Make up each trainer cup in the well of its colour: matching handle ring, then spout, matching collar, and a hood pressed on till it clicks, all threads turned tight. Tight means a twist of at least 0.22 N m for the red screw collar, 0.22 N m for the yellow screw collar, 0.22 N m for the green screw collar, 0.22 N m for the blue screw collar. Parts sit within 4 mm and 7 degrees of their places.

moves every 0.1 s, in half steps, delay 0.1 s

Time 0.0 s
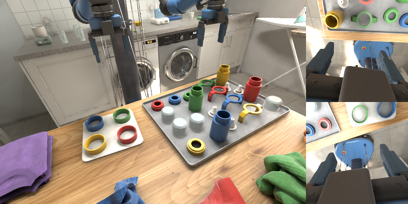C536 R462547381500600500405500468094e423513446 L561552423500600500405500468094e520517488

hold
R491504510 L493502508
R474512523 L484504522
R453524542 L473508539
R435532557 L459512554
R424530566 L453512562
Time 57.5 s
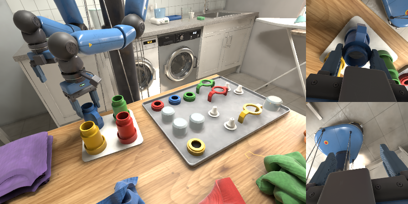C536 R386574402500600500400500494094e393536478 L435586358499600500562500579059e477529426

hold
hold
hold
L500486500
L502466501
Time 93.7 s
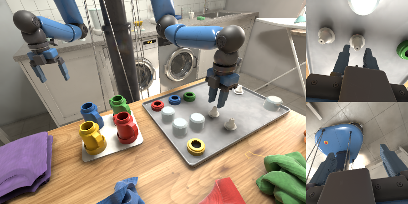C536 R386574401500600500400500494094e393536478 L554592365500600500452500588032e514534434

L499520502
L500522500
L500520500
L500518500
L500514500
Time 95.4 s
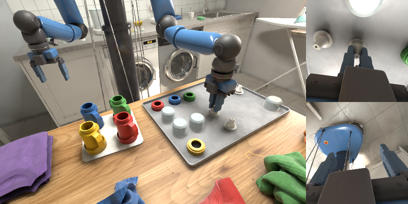C536 R386574401500600500400500494094e393536478 L554596365501600500452501588015e514534434

L464426499502490501500
L441432496500482500500
L420446493500478500500
L407464496501476503500
L401478495501472503500
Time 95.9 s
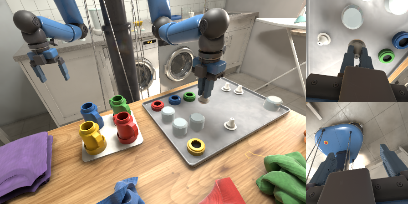C536 R386574402500600500400500494094e393536478 L539579364501600500440501580015e509535437

L399486494502472501500
L399486494500472500500
L399486494499472502500
L399486494501472503500
L398486496501472503500
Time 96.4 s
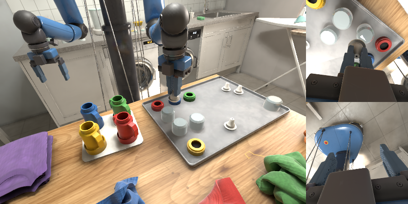C536 R386574401500600500400500494094e393536478 L514575362501600500423501564015e502536439

L397486493499472502500
L399486494500472500500
L399486494502472501500
L399488494501472503500
L399488494498472504500
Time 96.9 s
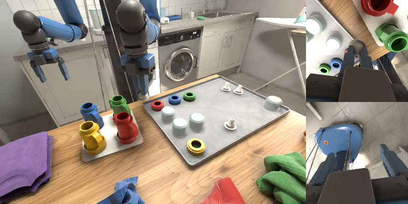C536 R386574401500600500400500494094e393536478 L483571361501600501408500538015e495536437

L398490496491472504500
L398492496485472508500
L400496497483472511500
L400498497484472514500
L401500495484472517500
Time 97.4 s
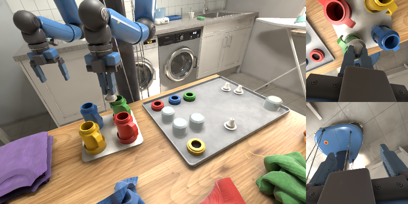C536 R386574401500600500400500494094e393536478 L455569360496599489401497512015e488535436

L408502494485474519500
L428506495485482519500
L451508499484488517500
L477504501
L495500502
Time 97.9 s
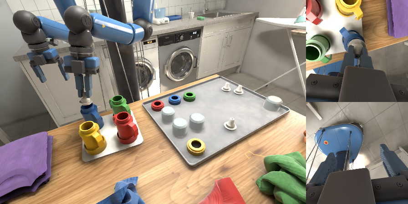C536 R386574401500600500400500494094e393536478 L436571359485595474402483495015e485535439

L500500500499500502500
hold
hold
L499506497
L501512498501500498500
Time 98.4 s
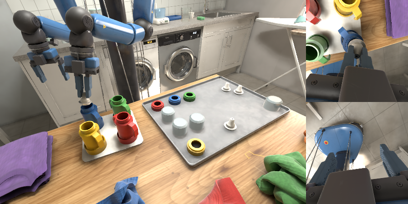C536 R386574401500600500400500494094e393536478 L436571359484595474402482495015e485536440

L504510502
L503504506
L503500506503500499500
L501500503506500497500
L499502497515500490500
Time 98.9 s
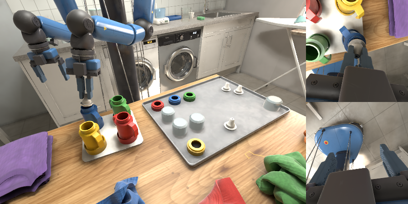C536 R386574402500600500400500494094e393536478 L436573360485596475402483495015e486536440

L497504494525500484500
L495504493529500484500
L495504493526500485500
L498506495518500487500
L499504497511500492500
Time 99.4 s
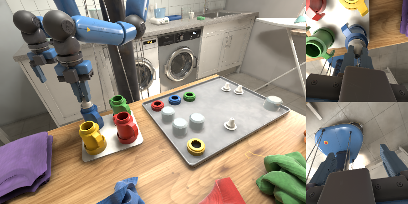C536 R386574401500600500400500494094e393536478 L435574358498600497400498493015e478530428

hold
L500500500
hold
hold
L500500500500500500517
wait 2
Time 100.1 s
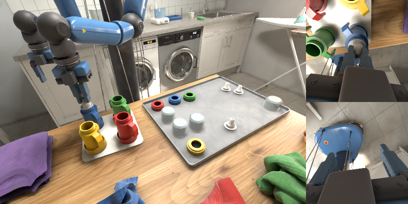C536 R386574401500600500400500494094e393536478 L435575357501600500400501493015e476528425

hold
hold
hold
L500496500
L500482500
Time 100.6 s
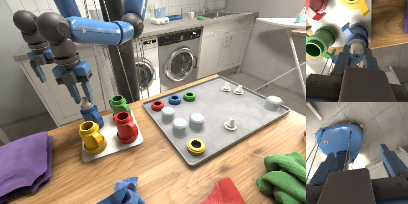C536 R386574401500600500400500494094e393536478 L435575358501600500400501493032e476528425

L502464501499498502534
L511454506499496502500
L524458510500492500500
L547482518501482498500
L569508528500472500500
